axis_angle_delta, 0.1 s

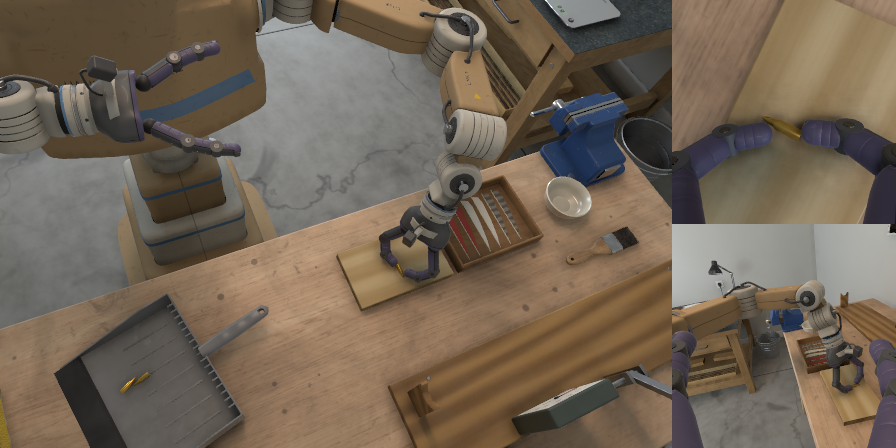R 291 76 381, 13 99 -7, 97 -14 -20, 126, tips 0 -74 146, 0 74 147. L 487 332 20, 26 -37 -89, -88 -47 -6, 19, tips 0 20 130, 0 -16 130. Camera 726 -3 868, -39 27 -88, 39 91 11

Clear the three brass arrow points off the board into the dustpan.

right position: 0.0 0.0 0.0; rotation: 0.73 -0.68 -0.05 0.1
left position: 0.0 0.0 0.0; gripper: 1.1; thumb: 0.0 -0.4 0.0; index: 0.0 0.5 0.0
